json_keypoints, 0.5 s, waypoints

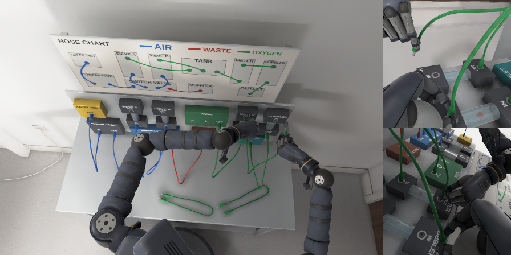R 680 -186 392, 89 36 -27, -38 93 0, 1, tips 16 35 124, 16 57 125, 7 45 63, -10 43 56, -22 42 51. L 678 -27 357, 73 26 -63, -33 94 0, 1, tips 17 -35 123, 17 -57 125, 6 -45 63, -10 -43 56, -22 -42 51. Base. Camera 116 -62 1442, 37 20 -91, 46 -89 -1
{"right": {"points": [572.7, -229.7, 424.6, 683.7, -196.0, 392.1, 675.7, -176.3, 392.2], "thumb": [15.5, 34.7, 123.9], "index": [16.0, 56.8, 125.3], "middle": [6.5, 45.0, 62.7], "ring": [-10.5, 43.2, 56.3], "little": [-22.0, 41.9, 51.1]}, "left": {"points": [589.8, -58.2, 432.3, 674.0, -16.8, 356.8, 681.2, -36.9, 356.8], "thumb": [17.3, -34.5, 123.2], "index": [17.2, -56.5, 125.1], "middle": [6.1, -45.3, 63.1], "ring": [-10.3, -42.8, 56.1], "little": [-21.9, -41.8, 51.2]}, "base": [0.0, 0.0, 0.000]}

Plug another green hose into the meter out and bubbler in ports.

{"right": {"points": [573.8, -229.4, 424.2, 684.5, -195.2, 391.6, 676.9, -176.4, 391.6], "thumb": [20.0, 63.7, 110.8], "index": [21.9, 28.0, 110.6], "middle": [6.5, 45.0, 62.5], "ring": [-10.2, 42.6, 56.1], "little": [-21.4, 41.2, 51.2]}, "left": {"points": [609.1, -45.6, 429.4, 693.6, -3.4, 354.6, 700.6, -22.5, 354.5], "thumb": [19.9, -62.1, 110.4], "index": [22.1, -28.5, 110.1], "middle": [6.0, -45.3, 63.0], "ring": [-10.7, -42.3, 55.7], "little": [-21.5, -41.7, 51.1]}, "base": [-0.1, 0.0, -0.001]}
